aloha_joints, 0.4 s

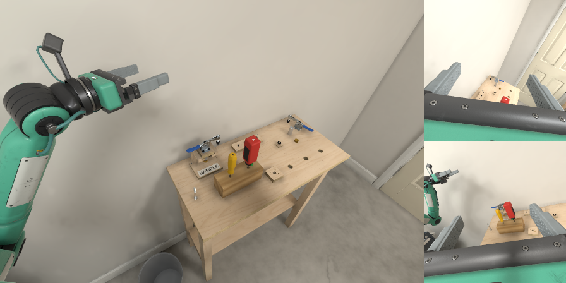R joints -9 34 53 123 -61 83 -28, 394 -428 431, 59 80 -7, 77 -59 -23, 110. L joints 28 40 -5 138 -127 57 24, 545 196 511, 80 -60 -7, -58 -80 17, 110. Torso joints 794. Base. Head 6 46. Camera 132 9 737, 70 7 -71, 10 -100 0
[0.488, 0.701, -0.095, 2.402, -2.220, 1.004, 0.421, 1.00, -0.154, 0.590, 0.922, 2.148, -1.071, 1.451, -0.481, 1.00, 0.794, 0.000, 0.000, 0.000, 0.098, 0.795]

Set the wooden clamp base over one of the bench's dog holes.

[0.489, 0.700, -0.097, 2.402, -2.221, 1.005, 0.422, 1.00, -0.153, 0.591, 0.922, 2.147, -1.071, 1.451, -0.481, 1.00, 0.794, 0.028, -0.094, 0.098, 0.098, 0.795]
